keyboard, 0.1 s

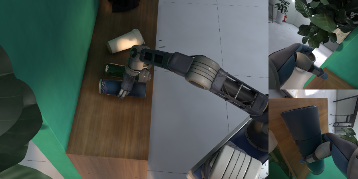R -76 1153 726, -47 85 24, -9 22 -97, 67, tips 14 0 106, 17 81 106, 3 79 105, -10 78 102. L -6 986 178, -56 14 82, 83 -1 56, 81, tips 13 10 103, 18 -89 104, 3 -89 105, -11 -90 102. Camera 1845, -1 85 53, 100 2 0

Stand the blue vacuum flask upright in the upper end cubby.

R> d7 r14 k2 e2 x15
